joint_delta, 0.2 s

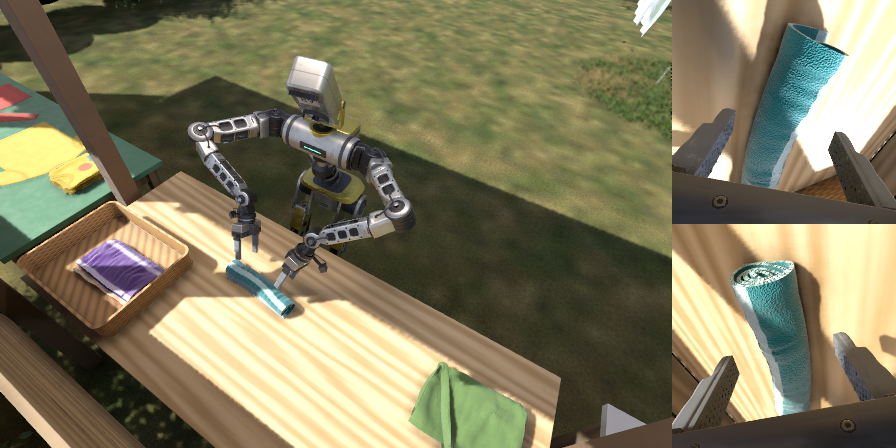R joints 98 31 -118 111 52 -47 7, 485 -49 892, 49 28 -82, -86 2 -51, 83. L joints 101 45 -122 111 59 -40 -13, 502 142 892, 48 -27 -83, 86 -2 51, 83. Torso joints 403. Base. Camera 989 573 1936, -59 -30 -75, -51 86 6

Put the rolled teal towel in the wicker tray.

R500498490510476501525500 L490506502511469498521500 B500500500
